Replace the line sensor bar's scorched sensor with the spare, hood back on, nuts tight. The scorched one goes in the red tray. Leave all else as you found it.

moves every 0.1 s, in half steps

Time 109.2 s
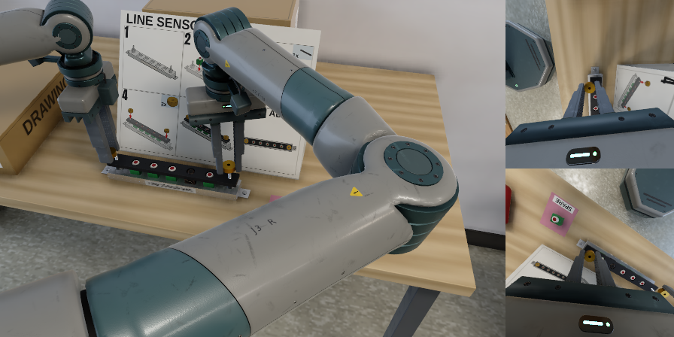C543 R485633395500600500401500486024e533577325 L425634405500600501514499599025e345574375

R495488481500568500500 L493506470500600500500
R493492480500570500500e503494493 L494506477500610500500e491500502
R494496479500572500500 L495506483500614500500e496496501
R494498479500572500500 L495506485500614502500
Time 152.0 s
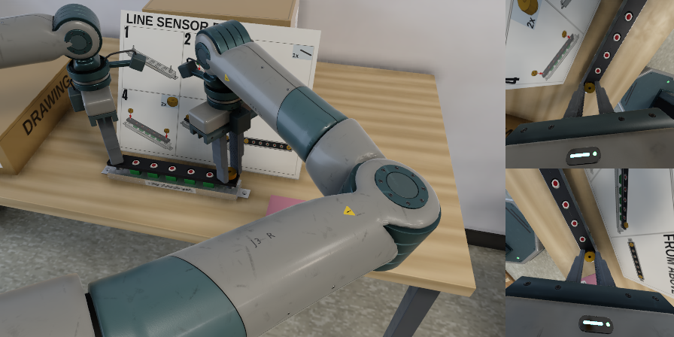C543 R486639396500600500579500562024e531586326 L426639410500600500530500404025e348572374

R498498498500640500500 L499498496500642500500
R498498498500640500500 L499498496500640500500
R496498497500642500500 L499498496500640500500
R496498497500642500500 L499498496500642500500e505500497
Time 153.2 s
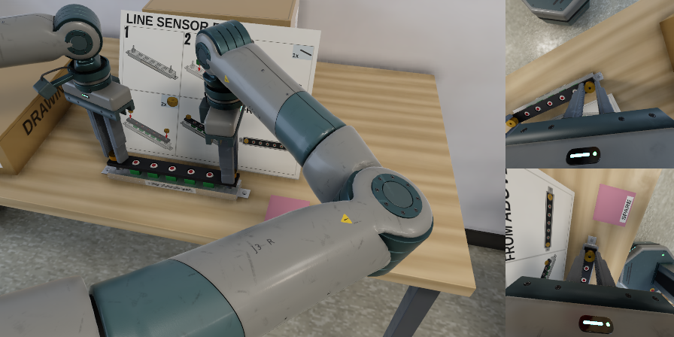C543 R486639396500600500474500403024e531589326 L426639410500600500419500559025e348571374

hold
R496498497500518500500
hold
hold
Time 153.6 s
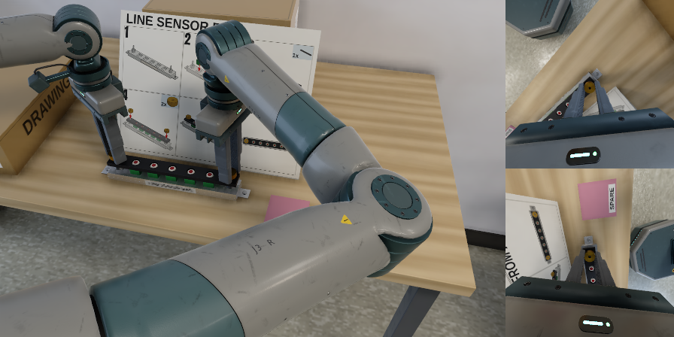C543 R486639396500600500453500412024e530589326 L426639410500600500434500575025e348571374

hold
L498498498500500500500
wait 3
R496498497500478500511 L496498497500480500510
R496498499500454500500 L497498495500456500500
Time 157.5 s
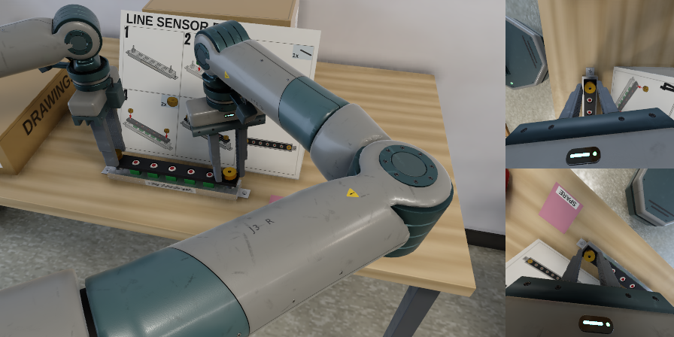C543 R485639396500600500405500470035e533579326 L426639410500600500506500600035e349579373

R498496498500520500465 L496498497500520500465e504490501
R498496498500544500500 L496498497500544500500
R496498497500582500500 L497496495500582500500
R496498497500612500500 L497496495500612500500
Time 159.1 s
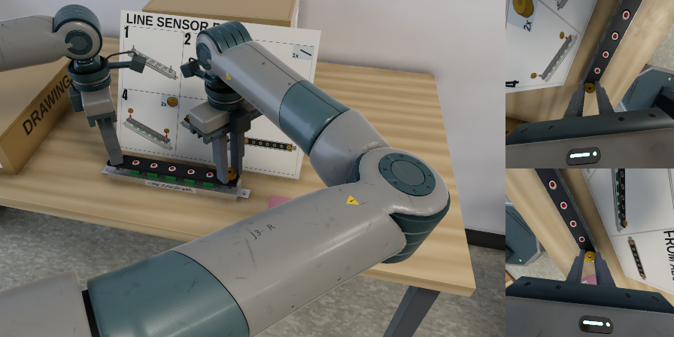C543 R486639396500600500581500559024e532581326 L426639410500600500526500403025e348575374

R496498499500642500500 L499498496502642500500
R496498499500642500500 L499498496502644500500
R496498499500642500500e497502504 L499498496500644500500
R496498499500642500500 L499498496500642500500
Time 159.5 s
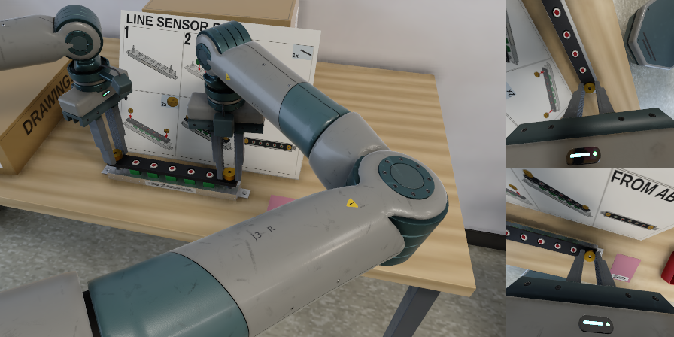C543 R486639396500600500598500479024e532582326 L426639410500600500445500417025e349574374

R496498497500642500500 L499498496500642500500e506492499
R498498498500644500500 L499498496500642500500
R498498498500644500500 L499498496500644500500
R498498498500642500500 L497498495500644500500
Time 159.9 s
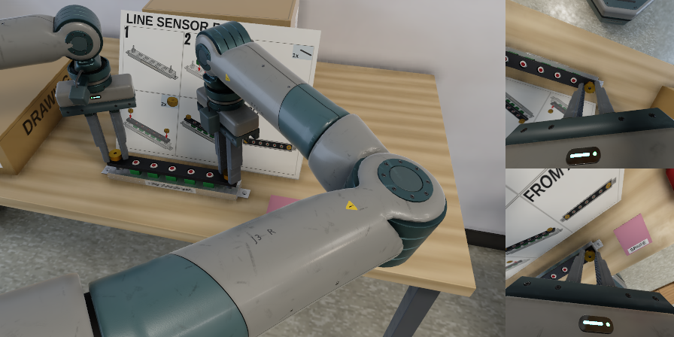C543 R486639396500600500549500413024e532583326 L426639410500600500401500486025e348572374

R498498498500642500500e495502505 L497498495500644500500e504498501
R498498498500642500500 L497498495500642500500
R498498498500640500500 L497498495500640500500
R498498498500606500500 L497498495500604500500
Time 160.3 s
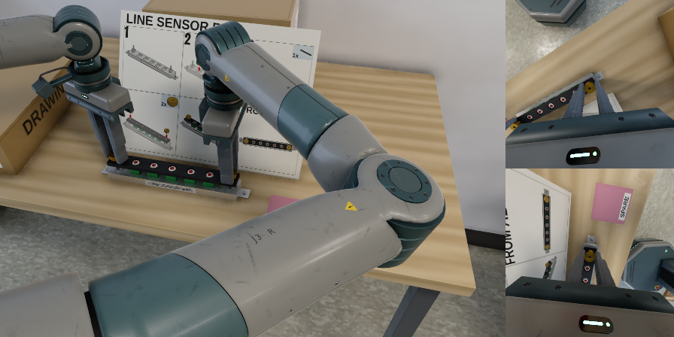C543 R486639396500600500478500402024e532583326 L426639410500600500417500556025e348572374

R498498498500560500500 L497498495500560500500
hold
hold
hold
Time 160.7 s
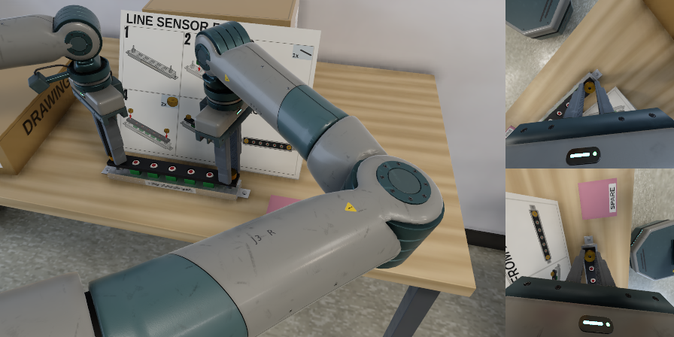C543 R486639396500600500453500412024e532584326 L426639410500600500435500576025e348572374

hold
L498498498
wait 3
R498498498500480500511 L496498497500480500510
R498498498500456500500 L497498495500456500500
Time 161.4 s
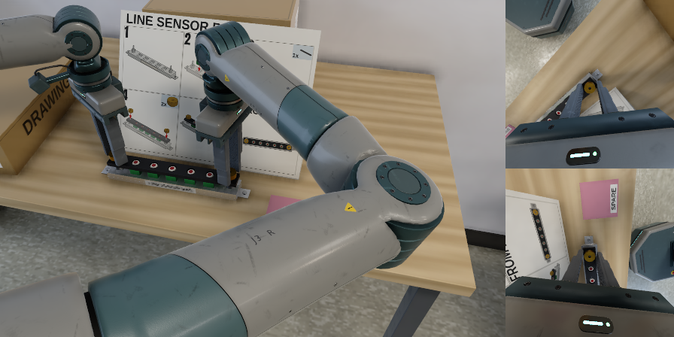C543 R486639396500600500459500409035e532584326 L426639410500600500430500572035e348572374

R498498498500420500500 L497498495500418500500
R498496498500388500500 L498496498500388500500
R498496500500368500500 L498498498500368500500e507504497
R498496500500360500500 L498498498500360500500
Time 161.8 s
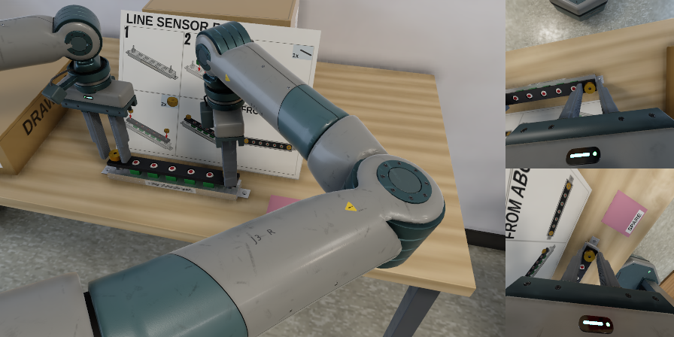C543 R486639396500600500522500402035e532583326 L426639410500600500401500515035e348573374

R498496500500358500500 L498498498500358500500
R496498497500358500500 L498498498500358500500e507506497
R498498498500358500500 L498498498500358500500
R498498498500358500500 L498496498500358500500
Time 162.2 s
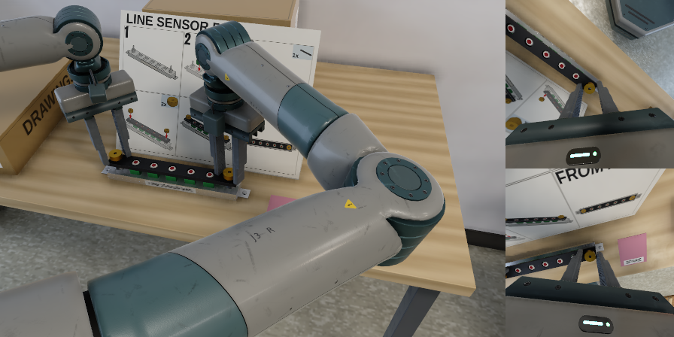C543 R486639396500600500587500451035e532583326 L426639410500600500423500436035e349574374

R498496498500358500500e500492500 L498496498500356500500e506504499
R498498498502358500500 L496498497500356500500
R498496498502358500500 L496498499500358500500
R498498498500358500500 L496498499500358500500e507508497
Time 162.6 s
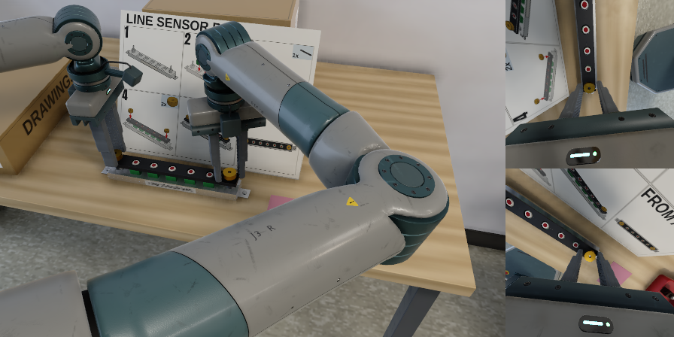C543 R486639396500600500594500533035e532582326 L426639410500600500497500400035e349575374

R498498500500356500500 L498498498500358500500
R498498500500356500500 L498498498500358500500
R498498498500358500500 L498500498500358500500e507510497
R498496498500358500500 L498498498500358500500
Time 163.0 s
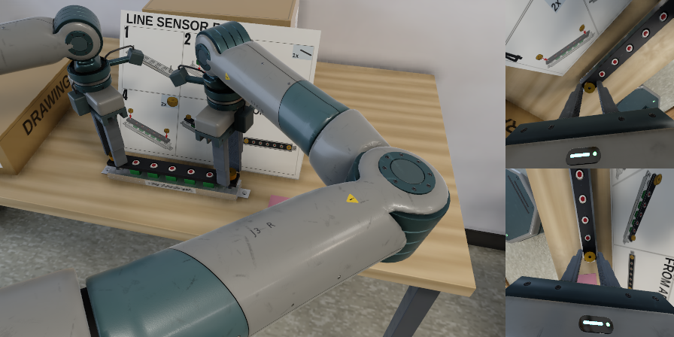C543 R486639396500600500538500592035e532581326 L426640410500600500572500431035e349577374

R498496498500358500500 L498496498500358500500
R498496498500358500500 L498496498500356500500e507508497
R498498498500358500500e499490504 L498498498500356500500
R498498498500358500500 L498498498500358500500
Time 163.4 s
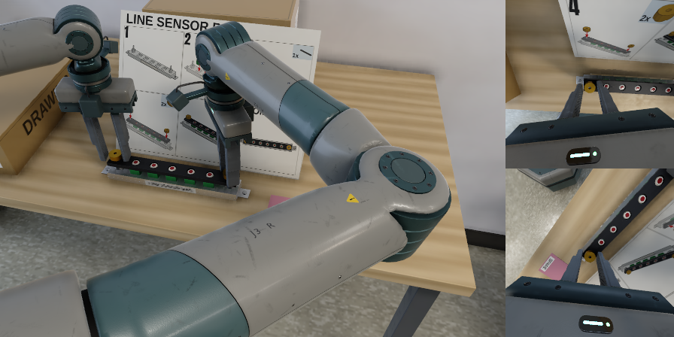C543 R486639396500600500456500590035e532580326 L426639410500600500600500509035e349578373

R498496500500358500500 L498498498500358498500
R498498498500358500500 L498498498500358498500e502510498
R498496500500356500500 L498498498500358500500
R498496498500356500500 L498498498500358500500
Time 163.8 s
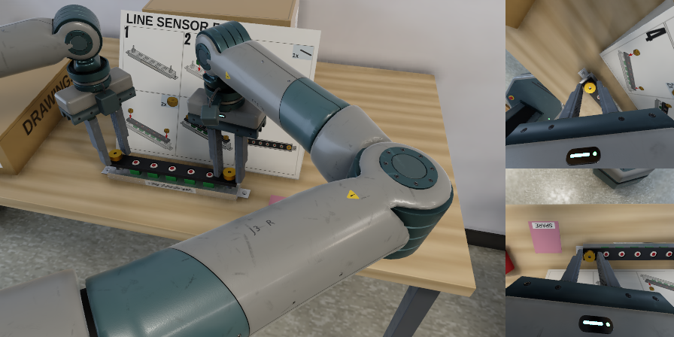C543 R486639396500600500404500527035e533579326 L426639410500600500560500580035e349579373

R498496498500360500500 L498498498500360500500
R498498498500396500500 L498498498500394500500e507506497
R498498500500442500500
L498498498500478500500
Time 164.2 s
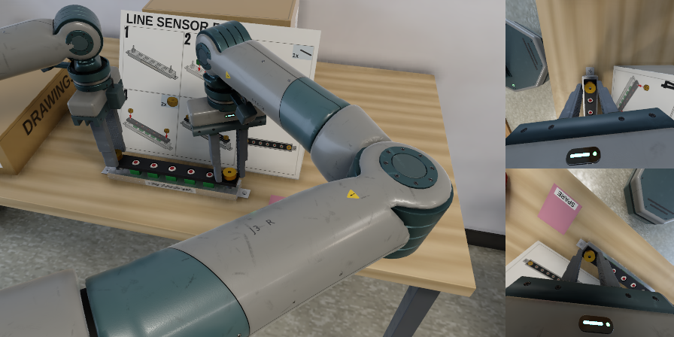C543 R486639396500600500404500473035e533579326 L426639410500600500509500600035e350581373

hold
hold
hold
R498498498502512500465 L498498498502512500465
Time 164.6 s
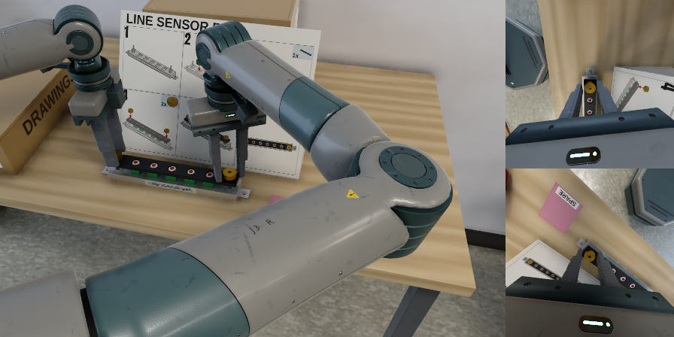C543 R486639396500600500404500471032e532579326 L426639410500600500507500600035e350581373

R498498498502528500500 L496498497502530500500
R498498498500566500500 L496498497500566500500
R498498498500602500500 L497498495500604500500
R498498498500628500500 L497498495500628500500
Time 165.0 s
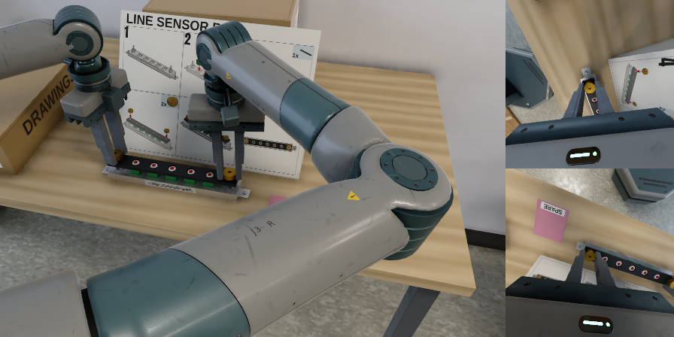C543 R486639396500600500401500512024e533579326 L426639410500600500547500588025e349580373

R498498498500638500500e497502504 L496498497500640500500e502490500
R496498497500642500500 L496498497500642500500
R496498497500642500500 L496498497500644500500
R496498497500642500500 L496498497500642500500e504488501
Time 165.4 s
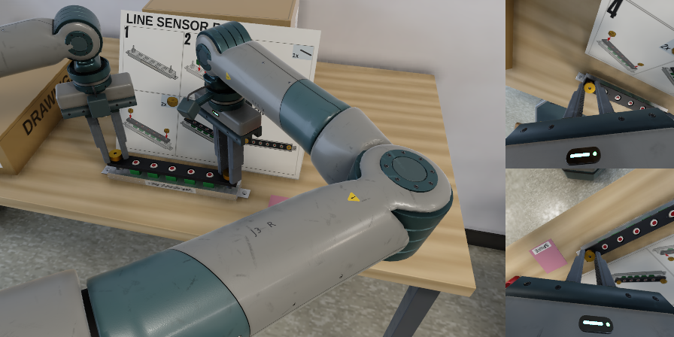C543 R486639396500600500443500582024e533580326 L426639410500600500597500524025e349579373

R496498497500642500500 L498498498500642500500
R496498497500644500500 L498498498500642500500
R496498497500644500500 L498498498500642500500
R496498497500642500500 L498498498500642500500e506490499
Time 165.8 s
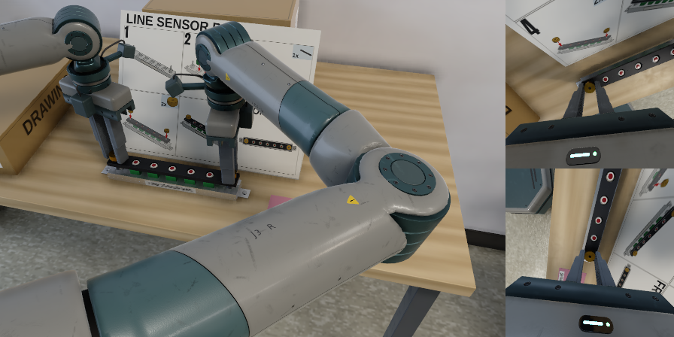C543 R486639396500600500523500597024e532581326 L426639410500600500583500444025e349577374

R496498497500642500500e497504504 L498498498500642500500
R496498497500642500500 L498498498500642500500
R496498497500642500500 L499498496500642500500
R496498497500642500500 L499498496502642500500
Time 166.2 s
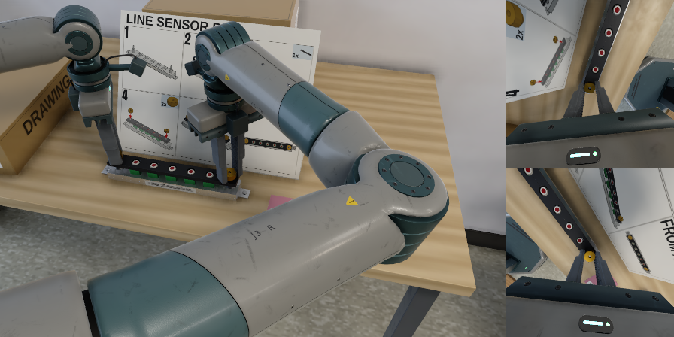C543 R486639396500600500588500547024e532581326 L426640410500600500514500401025e349575374

R496498497500642500500 L499498496502642500500e504494499
R496498497500642500500 L499498496500642500500
R496498497500640500500 L499498496500640500500
R498498498500632500500 L499498496500632500500
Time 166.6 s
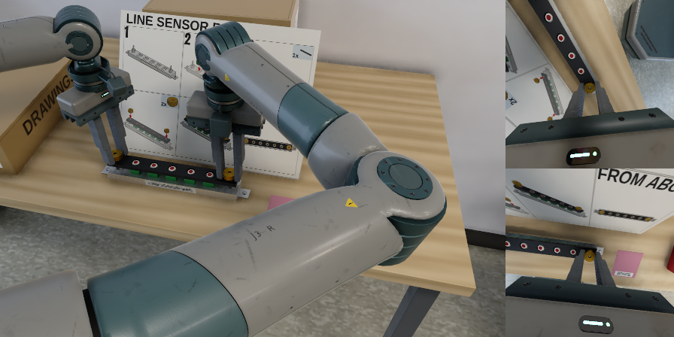C543 R486639396500600500594500467024e532582326 L426640410500600500436500423025e349574374

R498498498500616500500 L499498496500616500500e506494499
R498498498500588500500e500500502 L499498496500588500500
R498498498500560500500 L499498496500560500500
R498498498500534500500 L499498496500534500500
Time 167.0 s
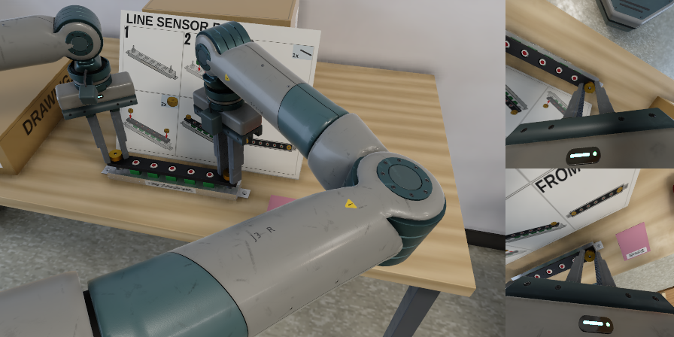C543 R486639396500600500567500426024e532583326 L426640410500600500407500462025e349573374

hold
hold
hold
hold
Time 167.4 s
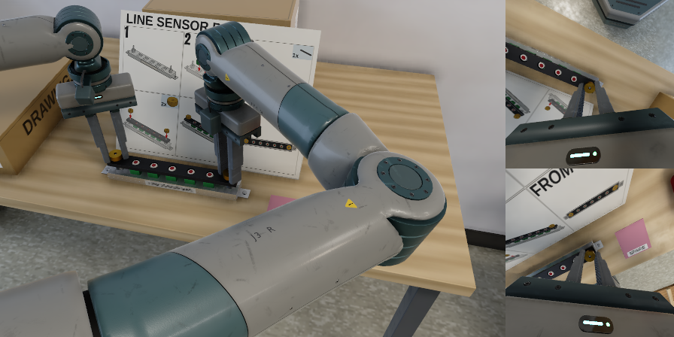C543 R486639396500600500565500424024e532582326 L426640410500600500406500466025e349573374

R498498498500518500500 L499498496500520500500
R498498498500530500500 L499498496500536500500
R498498498500528500500 L499498496500534500500
hold
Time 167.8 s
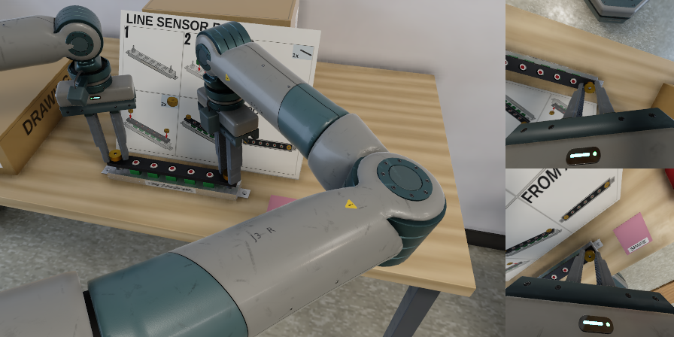C543 R486639396500600500555500417024e532583326 L426640410500600500402500480026e349573374

hold
hold
hold
L498498498500504500510
L498498498500502500509
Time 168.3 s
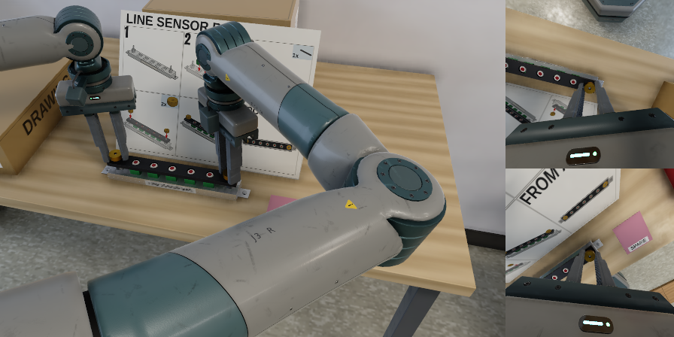C543 R486639396500600500554500416024e532583326 L426640410500600500402500482034e349573374

hold
L496498497
L496496497500482498500
L496496497500446498500
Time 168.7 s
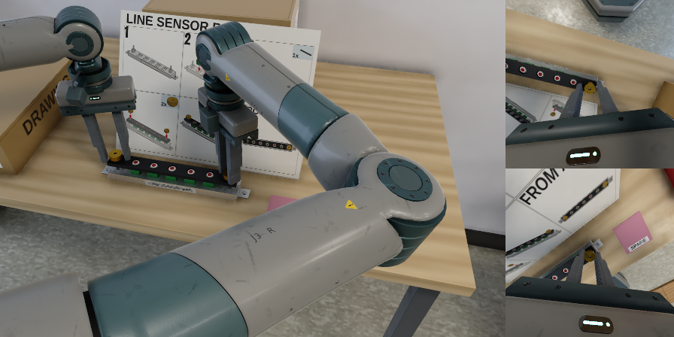C543 R486639396500600500554500416024e532583326 L426640410500600500402500480035e349573374

L498498498500434500500
L498498498500452500500
L498498498500478500500
hold
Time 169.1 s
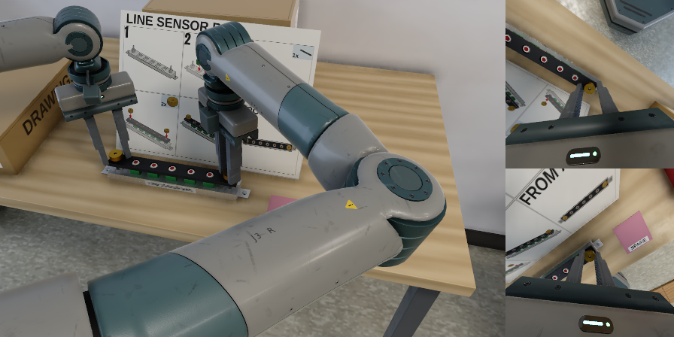C543 R486639396500600500554500416024e532583326 L426640410500600500412500453035e348574374

hold
hold
L498498498500500500465
hold
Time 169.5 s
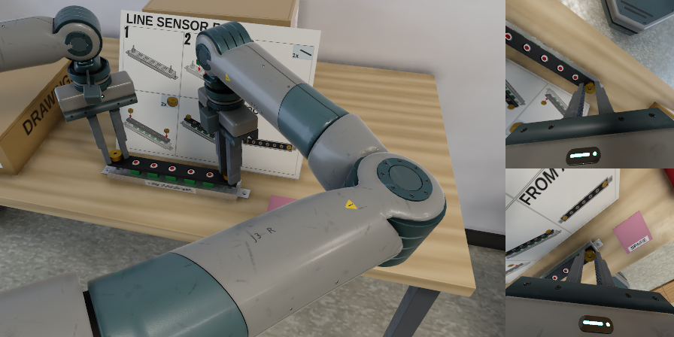C543 R486639396500600500554500416024e532583326 L426640410500600500412500452024e348574374

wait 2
L496498497500506500500
L496498497500536500500
L496498497500566500500e504496499
L498498498500564500500
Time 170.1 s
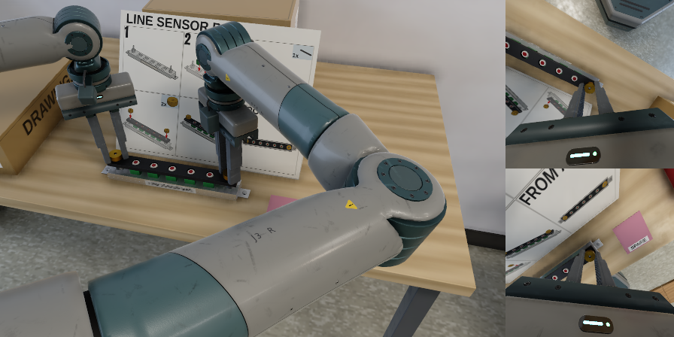C543 R486639396500600500554500416024e532583326 L426640410500600500406500466024e348574374

hold
hold
hold
hold
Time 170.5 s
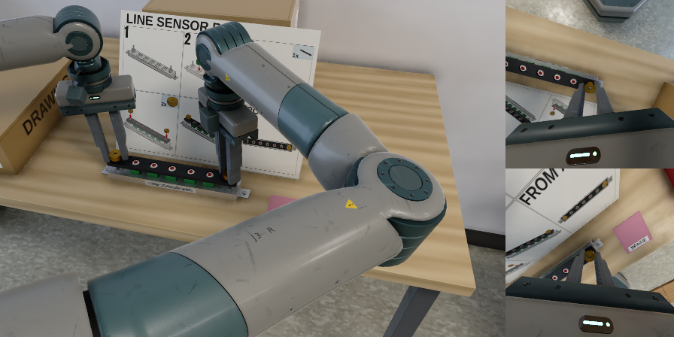C543 R486639396500600500554500416024e532583326 L426640410500600500402500481025e349574374

R498498498500502500540 L497498495500506500540
R498498498500502500540 L497498495500506500540
R498496500500500500527 L496498497500504500526
hold
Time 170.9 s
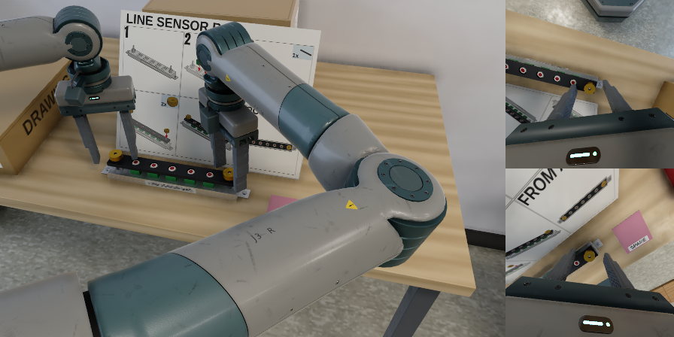C543 R486639396500600500553500415072e532583326 L426640410500600500401500483070e348574374

hold
R498498498
R498496498 L498496498
R498490498 L498488498
R498480498 L498480498
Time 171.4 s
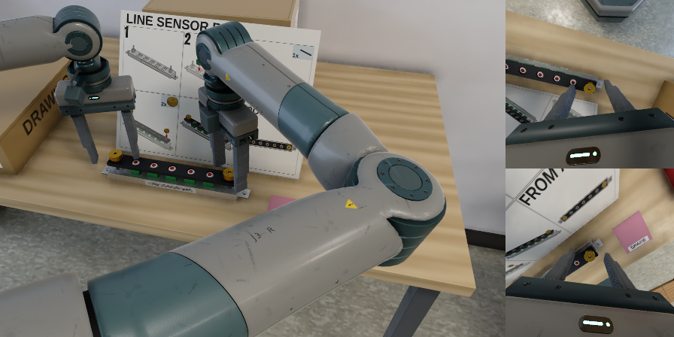C543 R486639396500600500553500415072e532583326 L426639410500600500401500483072e348573374

R498466498 L498466498
R498454498502500498500 L496454497502498498500
R503434494512494500500 L491434496506492489500
R508420487524486500500 L483420495512486478500e426470517
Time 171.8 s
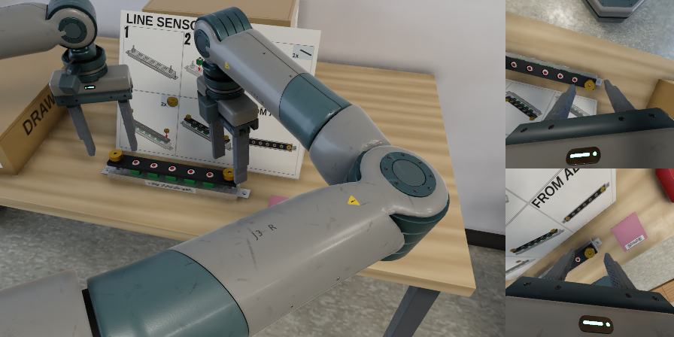C543 R486632396500600502554501416072e533580326 L426632410502600501402502482072e346570375

R518410481543476498500 L471412493517476463500e374480521
R525408474556468496500 L463408489522468449500e342496517
R525418474556466494500 L462418487520468447500
R521434477546472494500 L468432488515474454500
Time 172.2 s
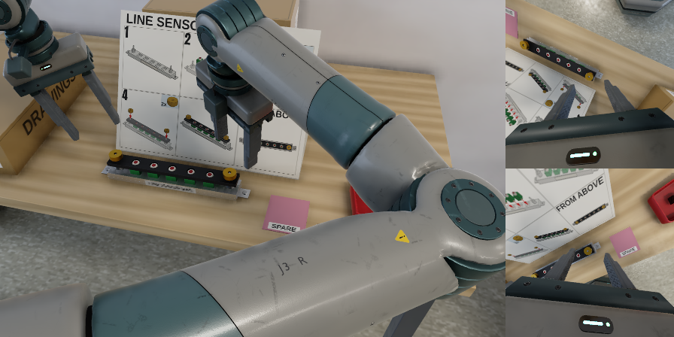C543 R490618393499596530567522429072e542574309 L421618408525596515410529469072e322568377

R511456486531482496500 L479456492508482469500
hold
hold
L498498498500500498500
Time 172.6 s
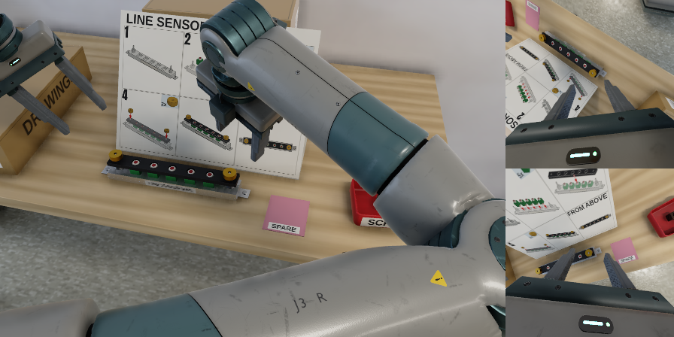C543 R491612391498591542573530439072e545572299 L418613408536591521417542463072e312570377

hold
hold
R498496498
hold
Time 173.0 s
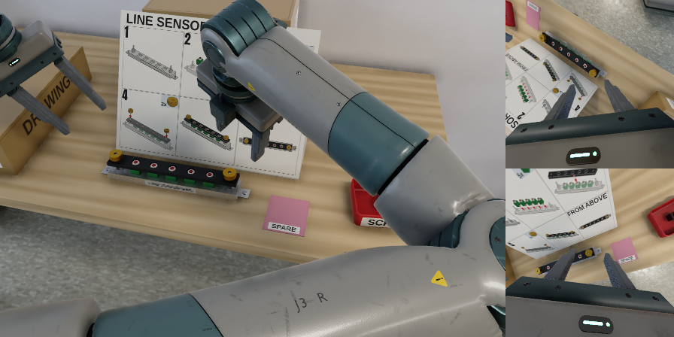C543 R491612391498591542573530438072e545572299 L418613408537591521417542463072e312570377

hold
hold
hold
hold
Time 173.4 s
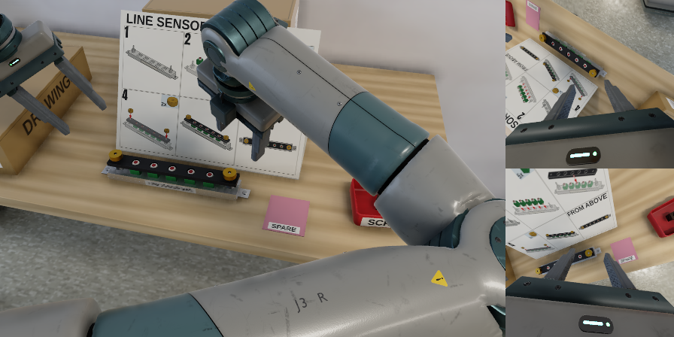C543 R491612391498591542573530438072e545572299 L418613408537591521417542463072e312570377

hold
hold
hold
hold
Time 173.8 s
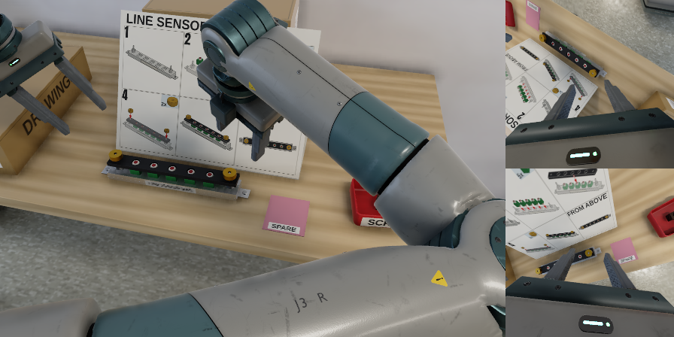C543 R491612391498591542573530438072e545572299 L418613408537591521417542463072e312570377

done
